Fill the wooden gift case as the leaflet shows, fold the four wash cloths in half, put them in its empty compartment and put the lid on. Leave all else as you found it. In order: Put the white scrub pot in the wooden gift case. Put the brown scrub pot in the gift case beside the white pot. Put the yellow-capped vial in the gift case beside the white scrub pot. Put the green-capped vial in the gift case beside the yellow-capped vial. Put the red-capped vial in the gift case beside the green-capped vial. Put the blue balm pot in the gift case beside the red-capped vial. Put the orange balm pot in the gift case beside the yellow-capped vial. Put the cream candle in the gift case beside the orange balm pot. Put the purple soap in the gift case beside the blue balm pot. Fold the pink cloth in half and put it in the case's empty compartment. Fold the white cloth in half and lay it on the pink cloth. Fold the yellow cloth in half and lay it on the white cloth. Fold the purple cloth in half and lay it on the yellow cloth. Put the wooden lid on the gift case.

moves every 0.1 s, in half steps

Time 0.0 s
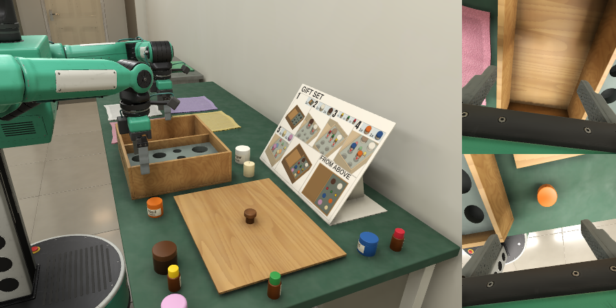C525 R444596450499600500538500408110e387529378 L441598552500600500539500408110e400556634

R498498500 L498498500
R498494500 L498494500
R496484500e504488500 L498484500e500486498
R496468500e504472500 L496470502e500472500
R496454502e504458500 L496456502e500458500
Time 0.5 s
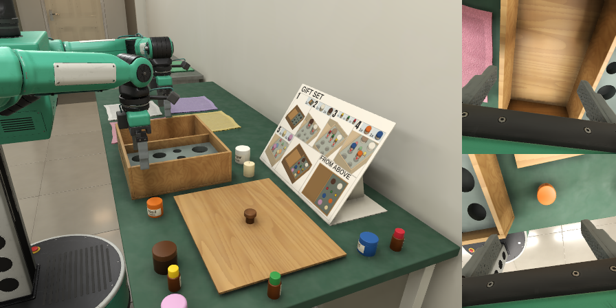C525 R444591450499600500538500408110e387526378 L441593552500600500539500408110e400553634

R496446502e504458500 L496446502e502452498
R498440500e502456500 L498438500e502446498
R498446500e502458500 L498446500e502452498
R498454500e504462500 L498456500e502458498
R498456500e504462500 L498458502e502460498
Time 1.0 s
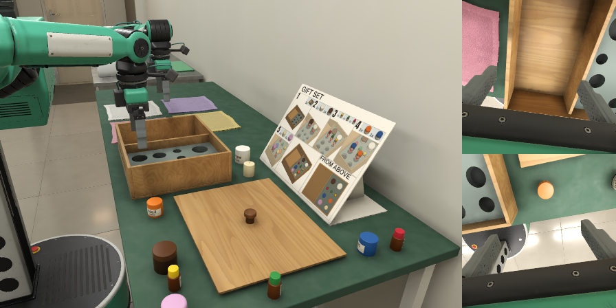C525 R444578450499600500538500408110e387514378 L441580552500600500539500408110e400540634

R498458500e504462500 L496458502e500460498
R496456500e504462500 L496456500e500460498
R496452502e504460500 L496454500e502456498
R496456502e504460500 L498456500e502458498
R498460500e504462500 L498458502e500460498
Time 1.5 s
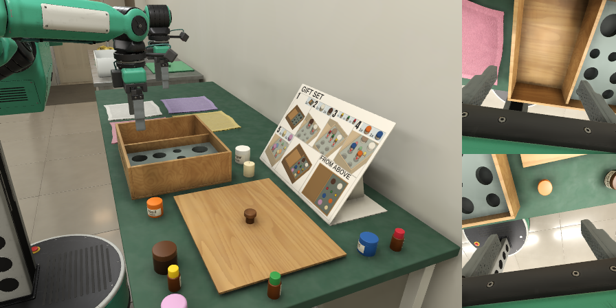C525 R444567450499600500538500408110e387502378 L441569552500600500539500408110e400529634

R498466500e506464499 L498464502e500464500
R496476500e506472499 L496478502e500474500
L496492500
hold
hold
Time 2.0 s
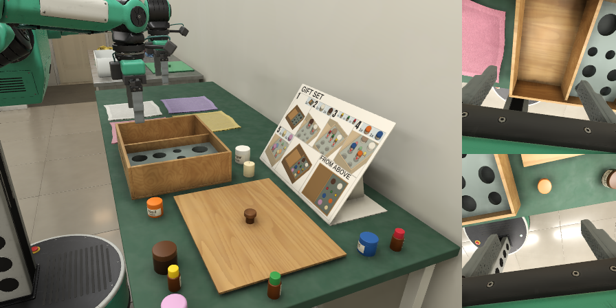C525 R444563450499600500538500408110e387496378 L441566552500600500539500408110e400524634

hold
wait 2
R502498502
R508500501502504498500
R518504500504508498500e512526495
R526506500506510497500e518542494
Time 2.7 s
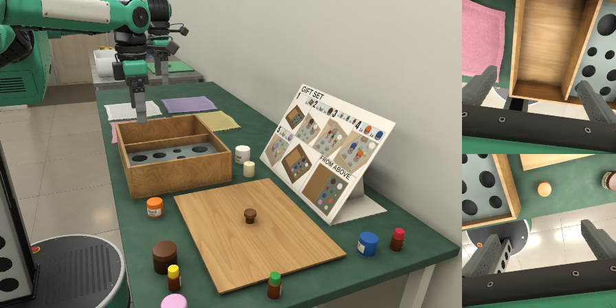C525 R446564450500600501536501407110e388498378 L441565552500600500539500408110e400524634

R534510501508512497500e522550494
R542514502508516497500e528560496
R549520504510518497500e534572499
R555526507510520499500e538578501
R563530511510522499500e545584506
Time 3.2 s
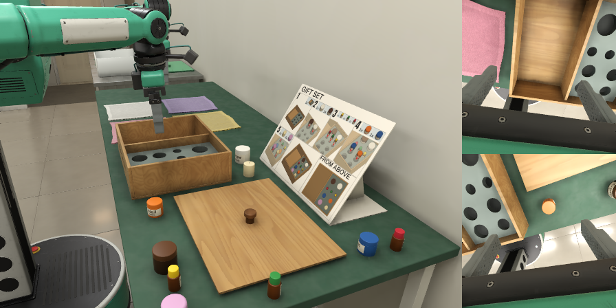C525 R457568451502600508524508403110e395514377 L441565552500600500539500408110e400524634

R565536514510522501500
R570538522510524501500
R571544532508524501500e561594533
R572548540508524503500e566588542
R573552552506524505500e571586554
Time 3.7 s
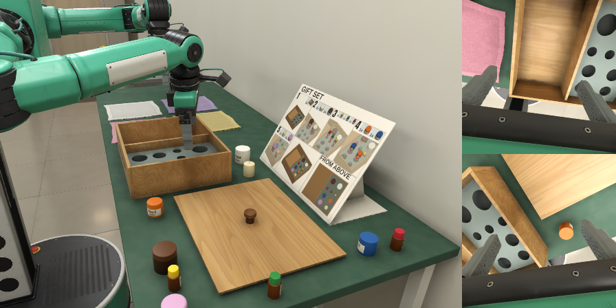C525 R478580457502598518501518402110e409536384 L441565552500600500539500408110e400524634

R572552562505522506500e574586566
R567550572503520506500e573578574
R563548581501520506500e576570586
R558544589499518506500e574558592
R553540596497516506500e573544598
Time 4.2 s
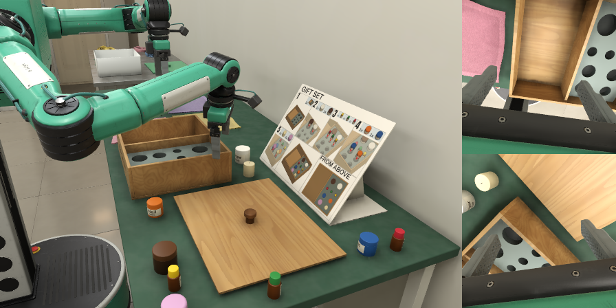C525 R496593476499598520481519404110e428555403 L441565552500600500539500408110e400524634

R547534602494516505500e569538604
R541526605492514503500
R533520605490512503500
R529514604490510501500
R523508598490510499500
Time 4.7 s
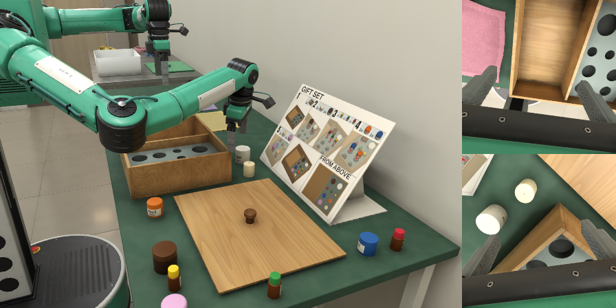C525 R507601502496599513469511406110e444562430 L441565552500600500539500408110e400524634

R518502591490508497500
R513496583488506497500
R508494574490506497500
R506492566492506497500
R503492554492504497500
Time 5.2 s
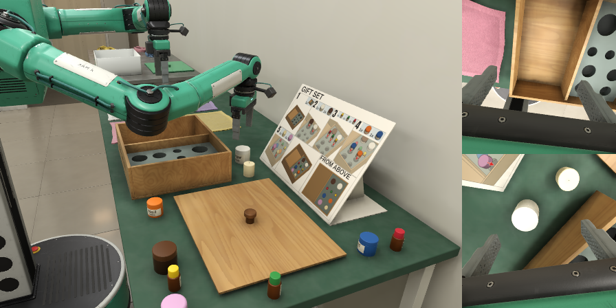C525 R511601523498600504463503407110e451560452 L441565552500600500539500408110e400524634

R502492542494502497500
R501492530496502496500
R500494518
R497496510
hold
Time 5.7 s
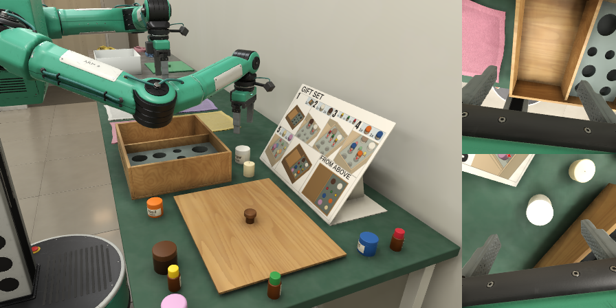C525 R512600530500600500462500408110e453559459 L441565552500600500539500408110e400524634

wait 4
R496496500
R494494501
hold
hold
hold
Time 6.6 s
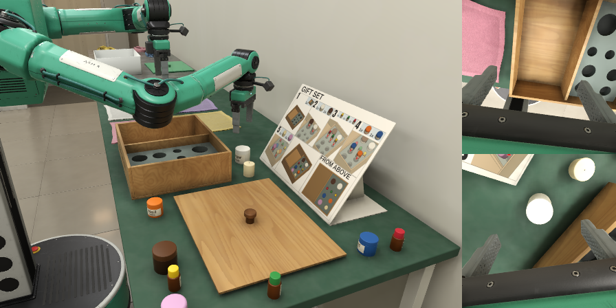C525 R511600530500600500462500408110e453559459 L441565552500600500539500408110e400524634

R498502500500500500497 L488498519
R498508500 L477498538500498500500
R498514500498500500494 L467498559500496500500
R498518502498500498486 L458498572500496500500
R498522500 L451500583500496500500
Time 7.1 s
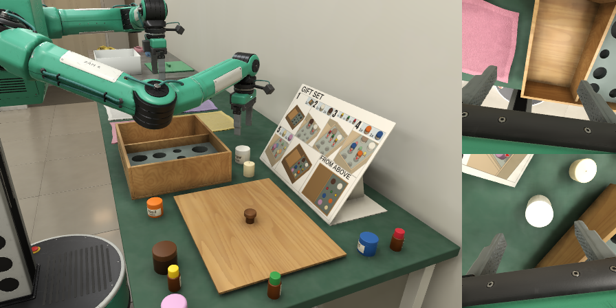C525 R512603530500600500462500408093e453560459 L435565562500600500540499409110e393524644

R498524498500500500492 L448500591500496500500
R498524498 L446500593500494500500
R498524498500500500493 L446498595500494500500
R498524498 L446498593500494502500
R498526498500500498496 L446498595
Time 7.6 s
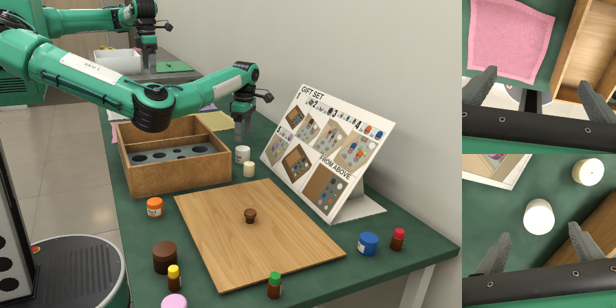C525 R512610530500600500461499408078e452562459 L422565587501600499545499411110e373526665

R498526500 L446500593500496502500
R498526498 L446500593500494500500
R498524498 L446500593502494500500
R498524498 L446500593502494500500e396494545
R498524500 L448498593e395494537
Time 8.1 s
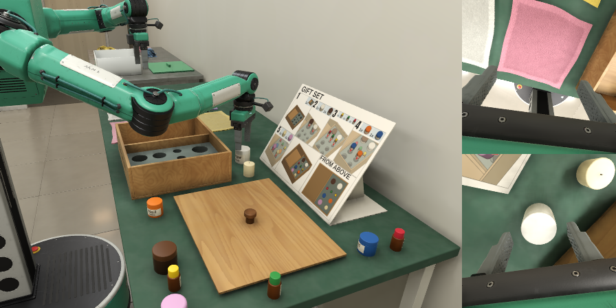C525 R512617530500600499462500408074e451565459 L408566611501600500549499413110e347527679

R498526498500502500497 L448498593500496502500
R498524498 L449500587500494502500
R498522498500500500500 L455500578
R498518498 L460498568502496500500
R498516498e497514508 L465498559502496500500
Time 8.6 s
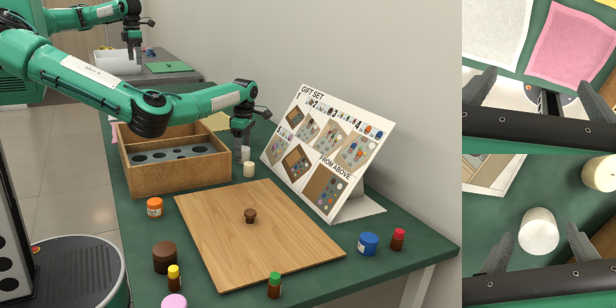C525 R512623530500600499461499408071e450567460 L396566633501600499552499415110e321527685

R500512498 L474498542
R500508498 L483498530500498500500
R500502498 L491498515
hold
hold
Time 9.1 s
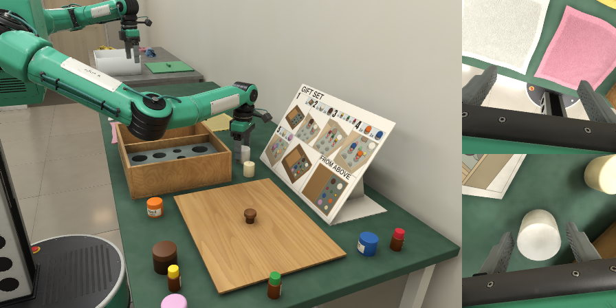C525 R512626530500600499461499408071e449569461 L392566641501600499553499415110e312527686

hold
hold
hold
R500498496 L498496496
hold
hold
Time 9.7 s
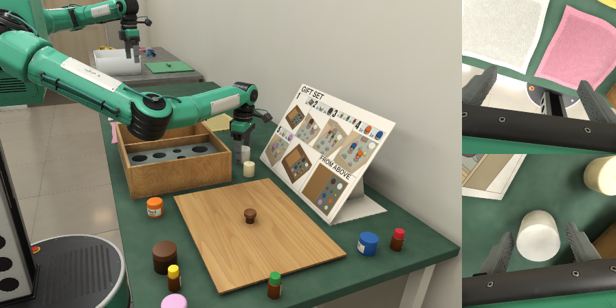C525 R512626530500600499461499408071e449569460 L392566640501600500553499415110e312527686

L498498496
hold
R498498498500500500460
R498498498500500500460
R498498498500500500460
R500498498500500500490
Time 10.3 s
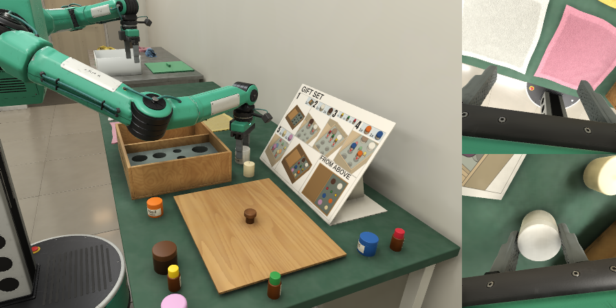C525 R512625530500600499461499408051e449569460 L392566640501600500553499415110e312527686

R500498498502500500490
R498498498502500500490
hold
hold
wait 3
R498480498
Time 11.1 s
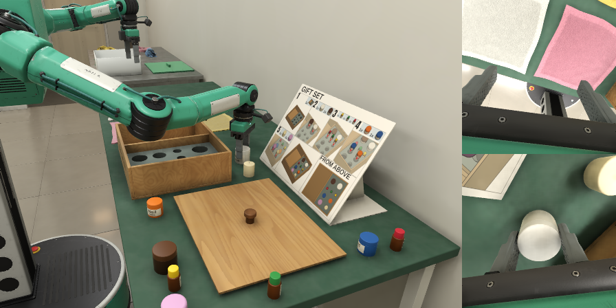C525 R512625529500600500461500408051e449569460 L392566640501600500553499415110e312527686

R500460498
R500436498
R498420500
R498406500
R498400496
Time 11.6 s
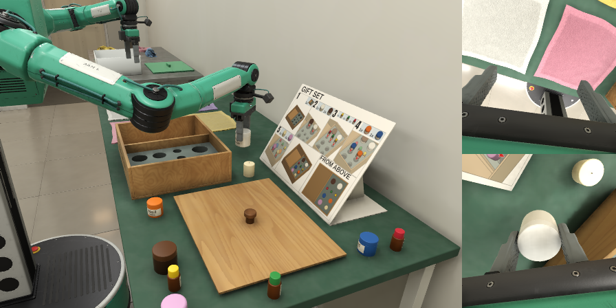C525 R512607529500600500461500408051e452562458 L392566640501600500553499415110e312527686

R489404485
R474412474e504478474
R454438454e493490446
R438466437e485486417
R431486426e478488406
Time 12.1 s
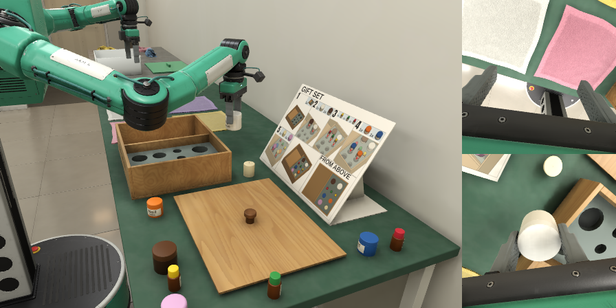C525 R501590519501600500461500408051e452556445 L392566640501600500553499415110e312527686

R429494426
R427502426
R430510430
R443530441
R458552457
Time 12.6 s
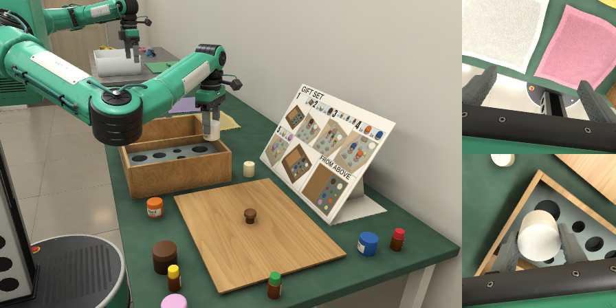C525 R486593503501600500461500408051e442556423 L392566640501600500553499415110e312527686

R478564478
R491560493
R496548498
R498532498
R498516498
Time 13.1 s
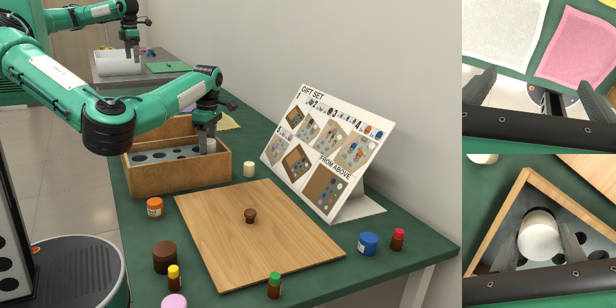C525 R483607500500600499461499408051e439560419 L392566640501600500553499415110e312527686

hold
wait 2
R498498500
R496502500
R496506500
R496508498
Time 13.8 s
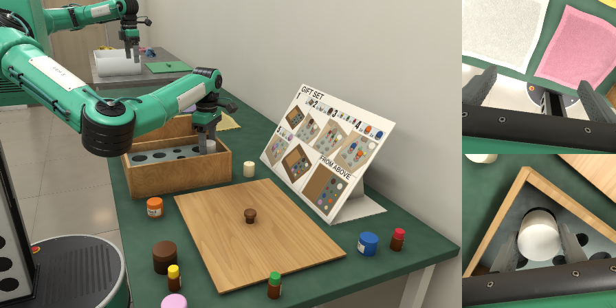C525 R483609500500600500461500408051e438561419 L392566640501600500553499415110e312527686

R498508498
R498508498
R498508500
R498508500
R498508498
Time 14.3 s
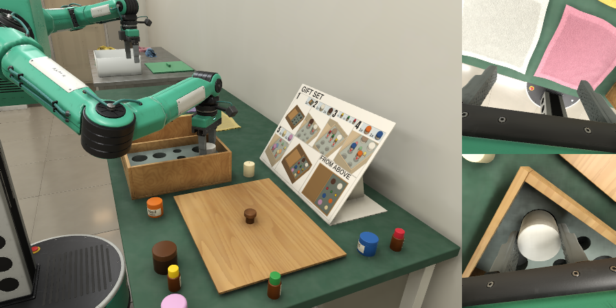C525 R483611500500600499461500408051e438562419 L392566640501600500553499415110e312527686

R498510498
R498510498
R498510500
R498508500
R498506498
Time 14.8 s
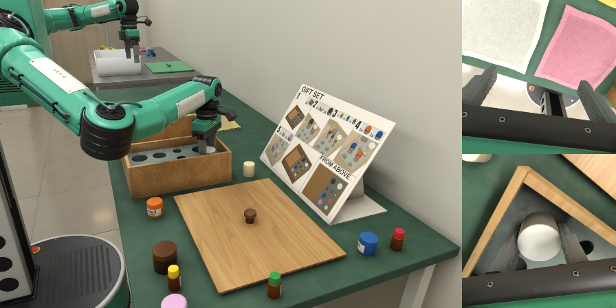C525 R483614500500600499461500408051e438563420 L392566640501600500553499415110e312527686

R498504498
R498504498
hold
R498498498
hold
R500498500
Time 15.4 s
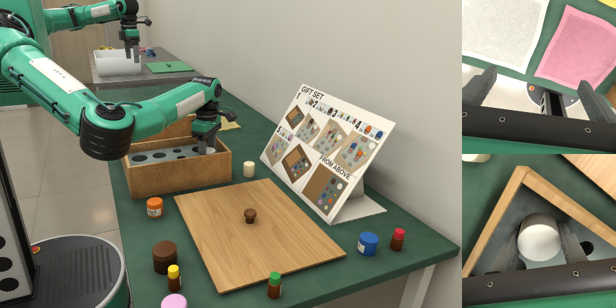C525 R483615500500600499461499408051e437563419 L392566640501600500553499415110e312527686

hold
hold
hold
R498498498500500500511
R498498498502500500500
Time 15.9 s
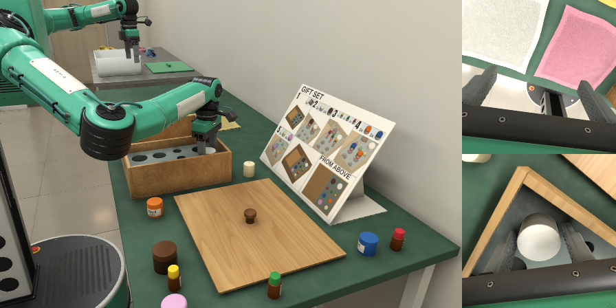C525 R483615500500600499461499408062e438563420 L392566640501600500553499415110e312527686

hold
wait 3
R498500500
hold
hold
R498496500
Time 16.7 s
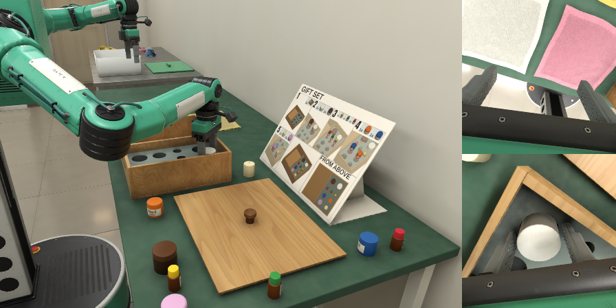C525 R483615500500600500461500408062e437563419 L392566640501600500553499415110e312527686

R498478500
R500456498
R499434494
R497424486
R492434455
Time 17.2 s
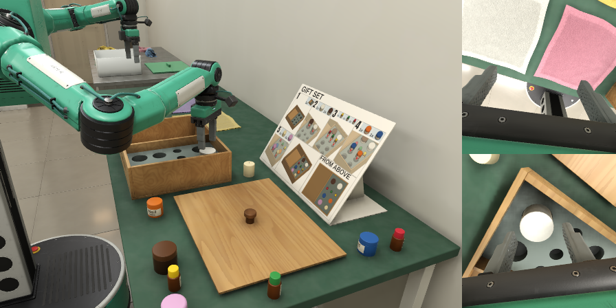C525 R483601499500600500461500408062e438559418 L392566640501600500553499415110e312527686

R487456421500500500503
R483478397
R482490389
R482498389
R482500391500500502503
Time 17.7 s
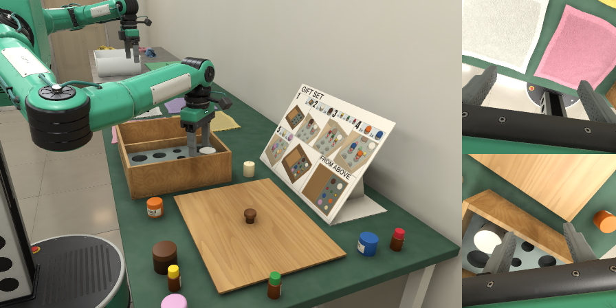C525 R479597472500600500461501408068e426548398 L392566640501600500553499415110e312527686

R485500393
R484500391
R482498391
R480498391500500498503
R482498391
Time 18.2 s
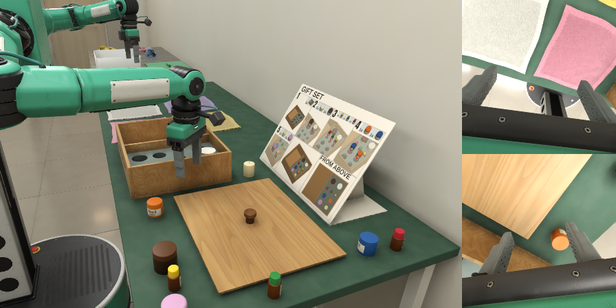C525 R475598444500600501461501408071e408533383 L392566640501600500553499415110e313527686

R482498389
R482498391
R480498389498500502503
R481498393
R480502391
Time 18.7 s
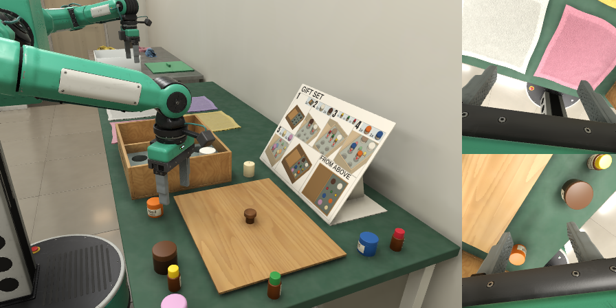C525 R471598416500600501462500408074e393516376 L392566640501600500553499415110e313527686

R483510401
R484522413e473480494
R488538437
R493548464
R495546484
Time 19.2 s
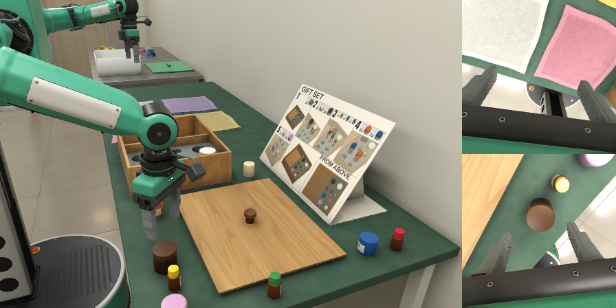C525 R468607399499600501461501408074e388511375 L392566640501600500553499415110e313527686

R498534496
R496516500
hold
hold
hold
hold
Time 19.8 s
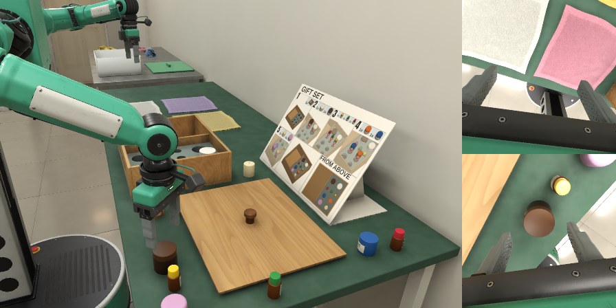C525 R468610399500600501461500408074e389512375 L392566640501600500553499415110e313527686

hold
hold
R498496502
hold
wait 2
R498510500500498498497
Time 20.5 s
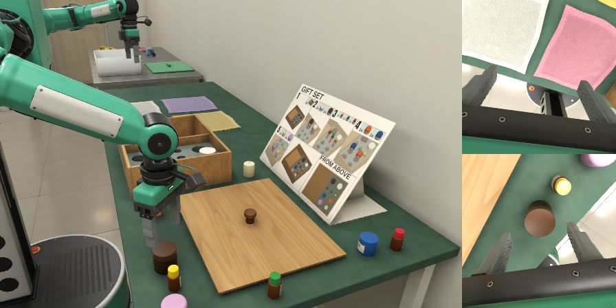C525 R468610399500600501461500408074e389512375 L392566640501600500553499415110e313527686

R496526500
R496540498
R496546498498500500497
R496548500
R496542500
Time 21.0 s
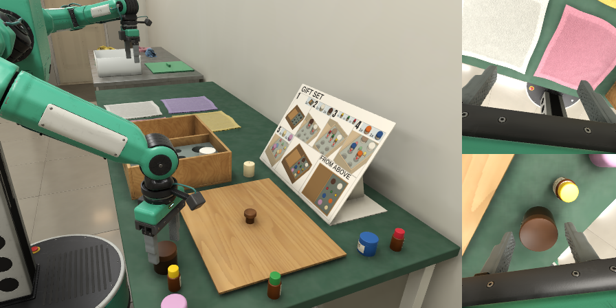C525 R468622399500600500462500408068e393516376 L392566640501600500553499415110e313527686

R498532500
R498520500
R496510502
hold
R498498500
hold
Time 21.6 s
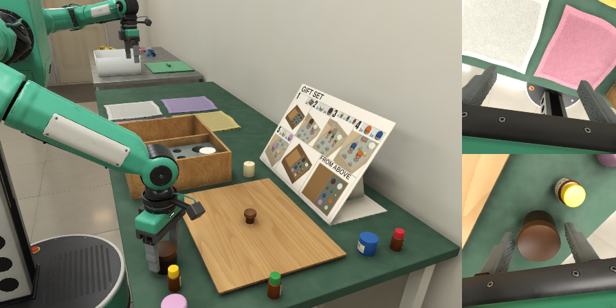C525 R468626399500600500462500408068e394518376 L392566640501600500553499415110e313527686

R498496500500500498460
R498498500500500498460
R498498500500500500460
R498498500500500500460
R498498500500500500490
R498498500500500500490
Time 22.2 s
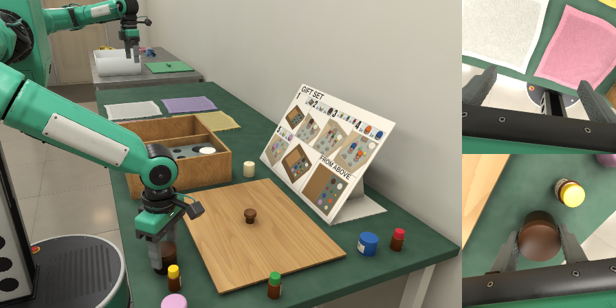C525 R468626399501600500462500408051e394518376 L392566640501600500553499415110e313527686

R498498500500500500490
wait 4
R498480500
R498458500
R500432502
R498416500
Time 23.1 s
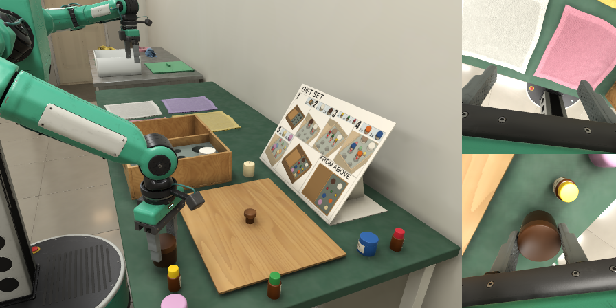C525 R468619399501600500462500408051e392515376 L392566640501600500553500415110e313527686

R498404502
R500396504502502500500
R500398520e476482496
R501408540
R504438570
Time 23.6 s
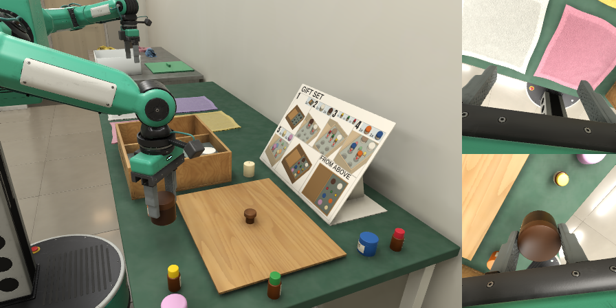C525 R468594403501600500462501408051e385508375 L392566640501600500553499415110e313527686

R504466590
R505488604
R505496606
R505498608
R505498608
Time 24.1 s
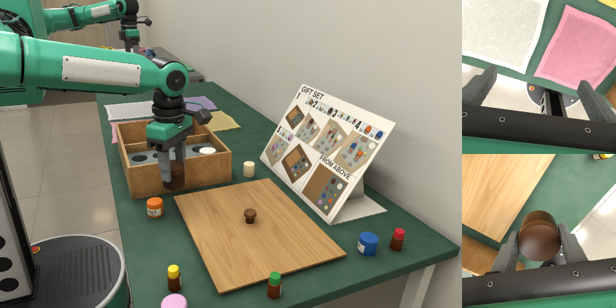C525 R470590428500600500462500408051e394517376 L392566640501600500553499415110e313527686

R503498608502500500500
R503496608
R503496608
R503498608
R505498608e573570554
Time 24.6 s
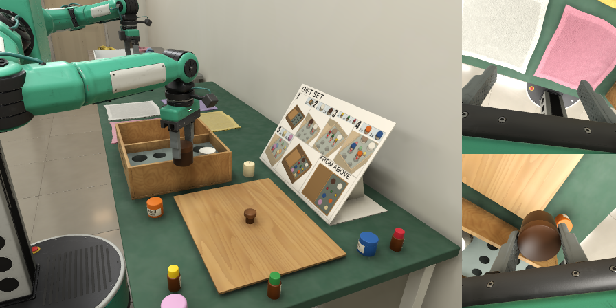C525 R471590456500600500462500408051e411536385 L392566640501600500553499415110e313527686

R505498608e576562564
R503498606
R503498606
R503498606
R503498606
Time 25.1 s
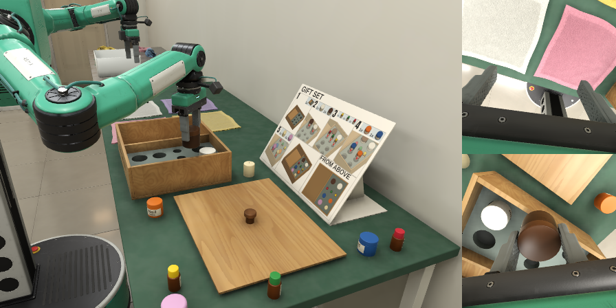C525 R473590484500600500462500408051e430551403 L392566640501600500553499415110e313527686

R503498606502500500500
R503498606e558520591
R503498606e556504589
R505502602e552492586
R503524584e538494569
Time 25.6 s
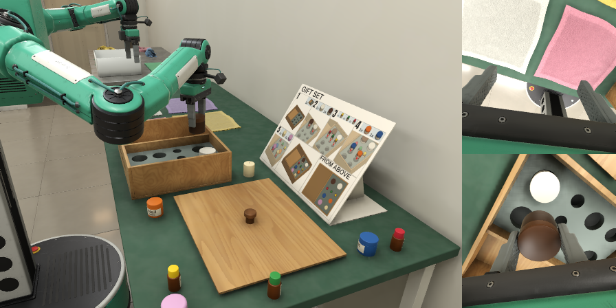C525 R475590511500600500461500408051e444555426 L392566640501600500553499415110e313527686

R501546562e523506552
R499558530
R497558508
R498550496500500500500
R498536498
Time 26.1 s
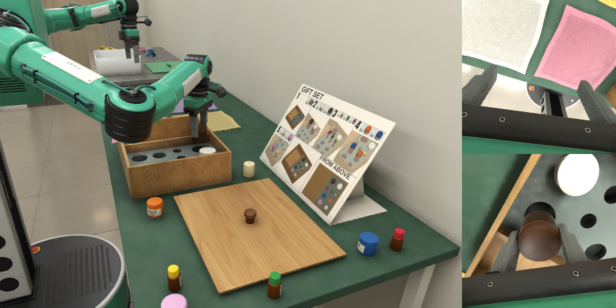C525 R475604520500600500461500408051e446559432 L392566640501600500553499415110e312527686

R498518498
hold
hold
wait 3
R500498498
R500498496
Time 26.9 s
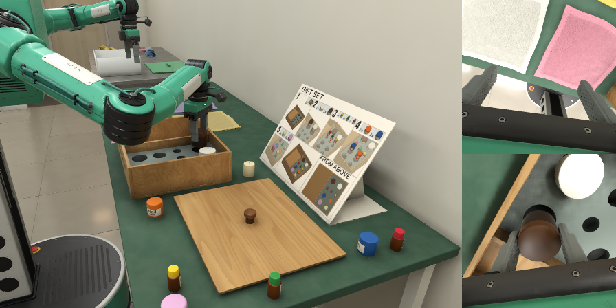C525 R475606520500600500461500408051e446560432 L392566640501600500553499415110e312527686

hold
hold
hold
R498500498
R498504498
R498508498
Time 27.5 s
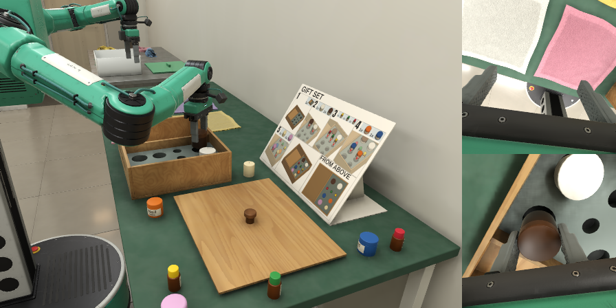C525 R475607519500600500461500408051e445560432 L392566640501600500553499415110e312527686

R498510498
R498510498
R498510498
R500510498
R500510498
